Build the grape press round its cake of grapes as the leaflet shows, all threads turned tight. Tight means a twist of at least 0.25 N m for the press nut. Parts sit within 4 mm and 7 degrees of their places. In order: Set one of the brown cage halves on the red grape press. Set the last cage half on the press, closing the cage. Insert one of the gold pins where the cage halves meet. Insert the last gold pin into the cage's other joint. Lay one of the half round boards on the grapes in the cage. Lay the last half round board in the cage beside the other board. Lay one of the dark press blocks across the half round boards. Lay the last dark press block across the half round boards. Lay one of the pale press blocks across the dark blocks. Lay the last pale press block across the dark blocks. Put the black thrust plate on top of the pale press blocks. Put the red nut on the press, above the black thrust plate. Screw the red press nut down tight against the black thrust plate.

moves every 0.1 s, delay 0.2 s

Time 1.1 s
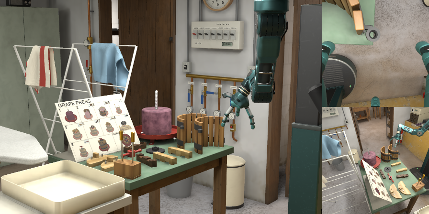C510 R599623810498596528593491536148t500416653i573542653m427542653e611575735

hold
R500499498502502501500t500506500i495497500m505497500
R500497496505504502500t500512500i490494500m510494500
R500494490509509504500t500511500i490494500m510494500
R501491485514515507500t500509500i491495500m509495500
R501487479516521511500t500506500i491495500m509495500
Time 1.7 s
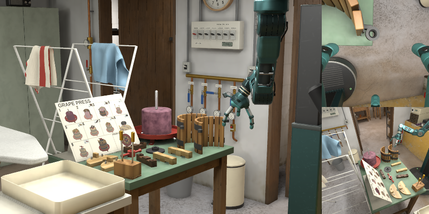C510 R599622809497595532594492533134t500425653i565538653m435538653e611576733

R501483476515525514500t500505500i491495500m509495500
R501481475509527516500t500505500i491495500m509495500
R501480476502528517500t500507500i491495500m509495500
R500480479495527516500t500508500i490494500m510494500
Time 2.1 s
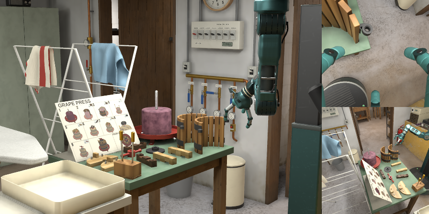C510 R599616801496586552600504502111t500433653i554531653m446531653e611584712

R500482482488526514500t500508500i490494500m510494500
R500484485482524510500t500508500i490494500m510494500
R500485488477522507500t500508500i490494500m510494500
R500486490474520505500t500508500i489494500m511494500
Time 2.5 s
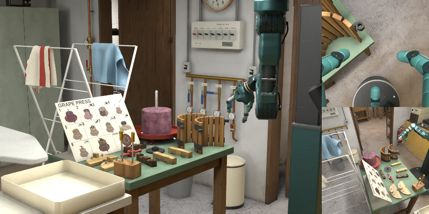C510 R600608793496589545590522464087t500443653i543525653m457525653e609586700

R500488492473518502500t500509500i489494500m511494500
R500491495477515500500t500512500i489494500m511493500
R500494497484510500500t500512500i495497500m505497500
R500497497491505500500t500513499i495497499m505497499
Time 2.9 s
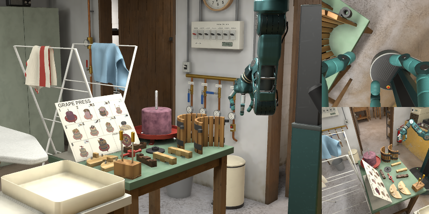C510 R600603788499599512576508435061t500454653i530518653m470518653e610584713

R500498498496502500500t500513499
Rt500504499i492495498m508495498
Rt500511496i481489492m519489492
Rt500503500i500500501m500500501
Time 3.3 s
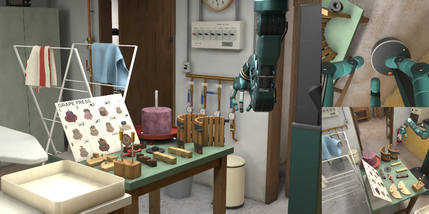C510 R600602787500600500571500429041t500470652i524514652m476514652e609582720

Rt500509498i493496497m507496497 B503500500
Rt500498502i510505504m490506504 B511500501
Rm493504502 B523500502
B536500503
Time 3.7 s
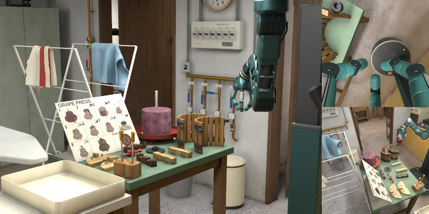C510 R600602787500600500571500429022t500477650i515509650m485509650e609581720

B547500504
B555500505
B562500505
B567500506
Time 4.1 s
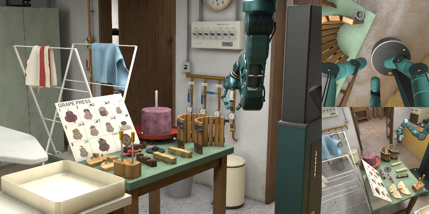C510 R586602796499600500571501430036t500473652i523513653m477513652e599581728

B570500506
B571501506
B569501506
B565500505
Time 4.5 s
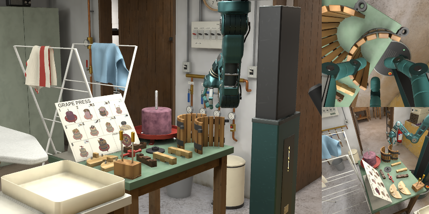C510 R563602812500600500572500431037t500473652i523513653m477513652e577581743

B559500503
B551500503
B541500504
B530500502
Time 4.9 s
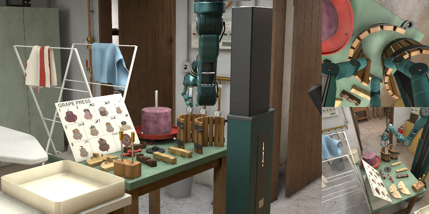C510 R539602827500600500573500432037t500473652i523513653m477513652e554581759

B518500502
hold
hold
hold
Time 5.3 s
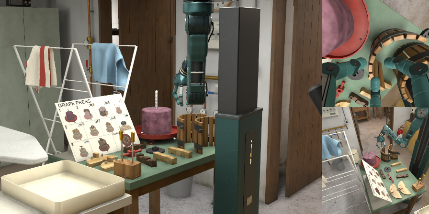C510 R529602833500600500574500433037t500473652i523513653m477513652e543581766

hold
hold
hold
hold
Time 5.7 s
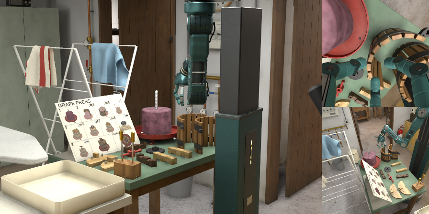C510 R531602832500600500574500433037t500473652i523513653m477513652e543581766

hold
hold
R501500498506500501500
R500500497511500501500
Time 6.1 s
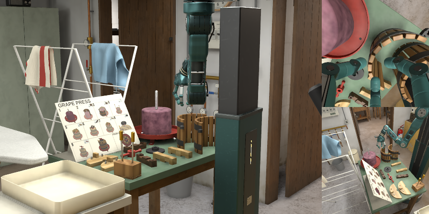C510 R530602833500600500574500433037t500473652i523513653m477513652e543581766

R500502497509500501500
R501504498503500500500
R501512500495500499500
R501519502489500499500
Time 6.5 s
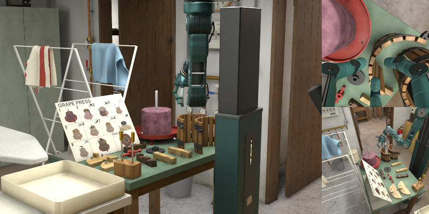C510 R530602832498599511574508433037t500473652i523513653m477513652e543583760

R500518503491500499500
R500512501
R500505499
hold
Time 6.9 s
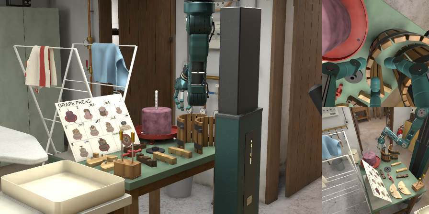C510 R531608833500600500574500432037t500473652i523513653m477513652e543583762

hold
hold
hold
hold
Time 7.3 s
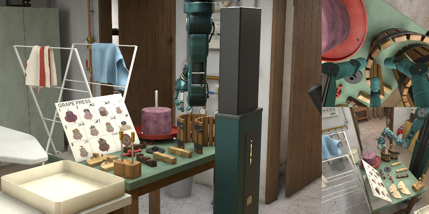C510 R531609832500600500574500433037t500473652i523513653m477513652e543583762

R499506500
R499513501t500502500i497498500m502499500
R499521501t500508500i492496500m507496500
R499525502t500511500i489494500m510494500
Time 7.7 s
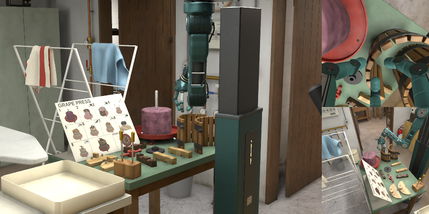C510 R531611832500600500574500433037t500473652i523513653m477513652e543583762

R499523501i496498499m507496500
R500515500t500506497i491495495m508495496
R500508500t500515491i480489487m518489488
Rt500524485i471483478m528484478
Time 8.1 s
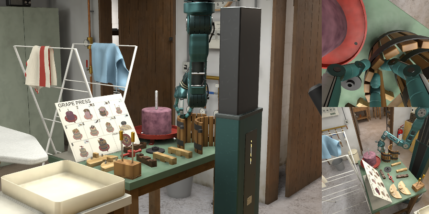C510 R530619833500600500574500433020t500481653i515509652m485509653e543584759

Rt500525485i473484479m526485479
Ri478487482m520488483
Rt500527485m519489485
Ri480488483
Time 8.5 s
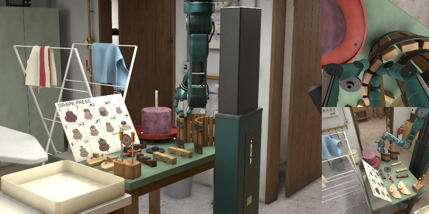C510 R530620833500600501574501433007t500479652i506504647m494504647e543584758

hold
R499497500
R500491500499500500500
R502477501498499499500
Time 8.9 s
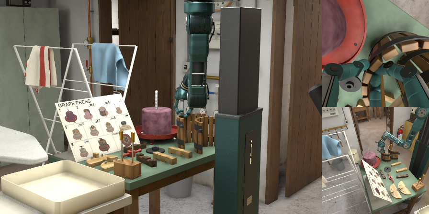C510 R530620833500600501574501433007t500479652i506503647m494504647e543584758

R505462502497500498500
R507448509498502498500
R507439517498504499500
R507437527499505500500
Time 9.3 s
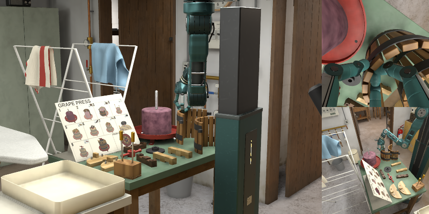C510 R531610833501600498574498433006t500479652i505503647m494503647e543583762

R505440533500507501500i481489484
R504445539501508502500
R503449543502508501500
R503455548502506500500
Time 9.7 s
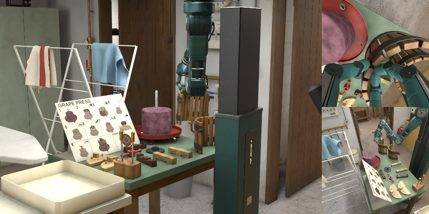C510 R534586844500600497568498427005t500480652i505503647m494503647e544574782

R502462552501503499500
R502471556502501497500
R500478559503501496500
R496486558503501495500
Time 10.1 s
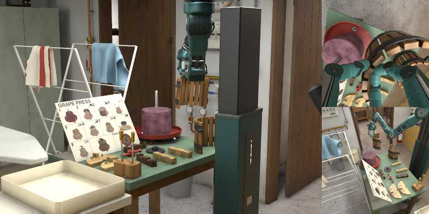C510 R535570865500600499563499422005t500480652i505503647m494503647e545559801

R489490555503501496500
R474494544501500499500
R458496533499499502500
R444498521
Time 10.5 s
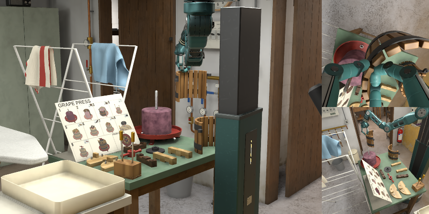C510 R533565888505600501562498421005t500480652i505503647m494503647e542541814

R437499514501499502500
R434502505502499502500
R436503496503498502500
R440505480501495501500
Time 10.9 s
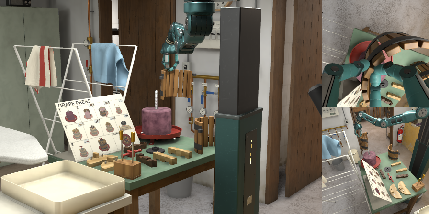C510 R510565896502600499563498422005t500480652i505503647m494503647e532526820

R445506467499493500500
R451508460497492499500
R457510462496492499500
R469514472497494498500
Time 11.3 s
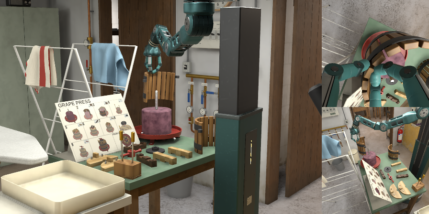C510 R486568888501600500568499427005t500480652i505503647m494503647e519529816

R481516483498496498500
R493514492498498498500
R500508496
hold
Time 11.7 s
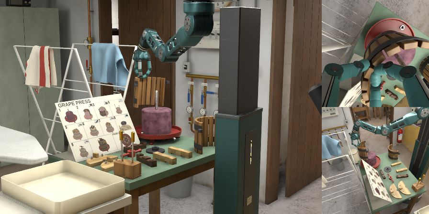C510 R475574877504600497573495432005t500480652i505503647m494503647e511536810

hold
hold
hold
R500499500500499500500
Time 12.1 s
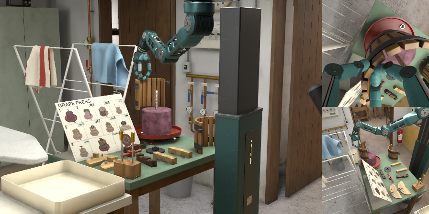C510 R475576877504600496574494433005t500480652i505503647m494503647e511537810

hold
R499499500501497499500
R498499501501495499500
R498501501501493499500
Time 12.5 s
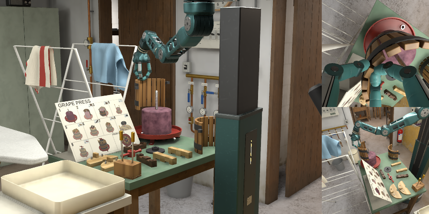C510 R475576877504600496574494433005t500480652i505503647m494503647e511537810

R499504501501494499500
R500515499
R500524499
R500531498
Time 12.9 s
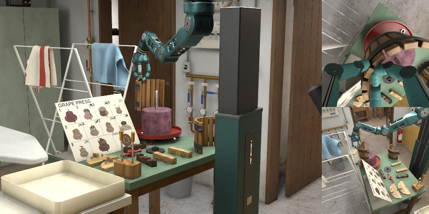C510 R474578878506600499579494440005t500480652i505503647m494503647e511536810

R500531499
R501533498
R501531499
R501531499
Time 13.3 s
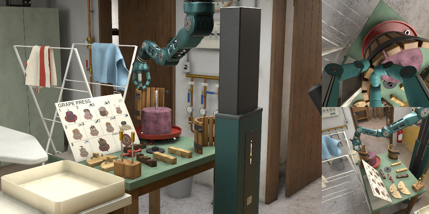C510 R474591877506600498580494440005t500480652i505503647m494503647e511540808

R502530499
R503525497
R505518495
R507510492
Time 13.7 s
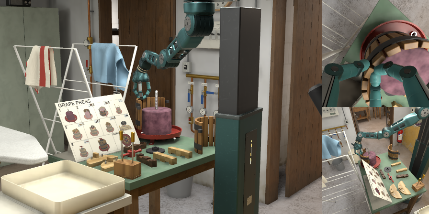C510 R475604877506600498580494440005t500480652i505503647m494503647e512542807

R509504491
R507500494
R504500497
hold
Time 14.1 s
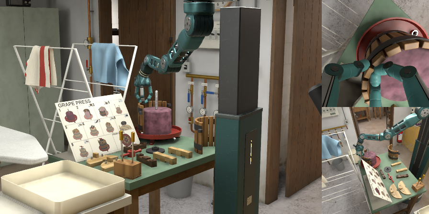C510 R478608874506600499580495440005t500480652i505503647m494503647e514548804

hold
hold
R500500499
R501500498
